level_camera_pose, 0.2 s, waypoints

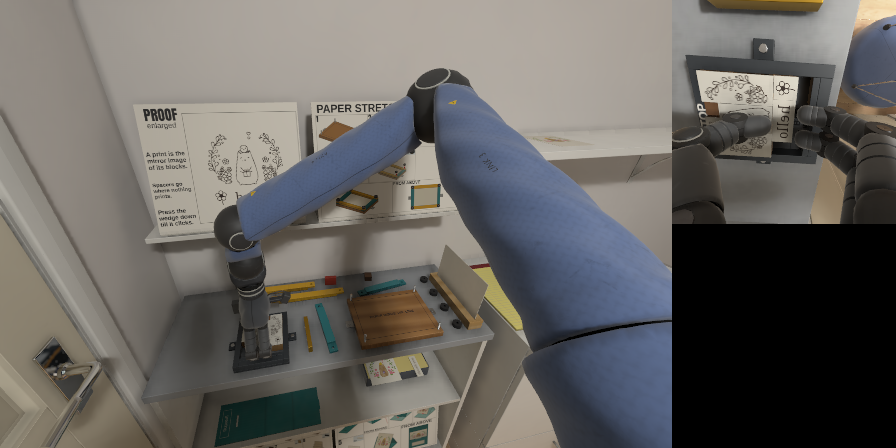R -194 606 476, 0 100 2, 19 1 -98, 26, tips 0 -25 159, 15 23 160, -15 23 160. Base. Head -16 28. Camera 640, 0 47 88, 100 0 0
R452652369500600502519501402026t500500500i500500500m500500500 B500500500 E500500

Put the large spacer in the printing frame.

R451650369500600502519501402035t500495499i500506500m500506499
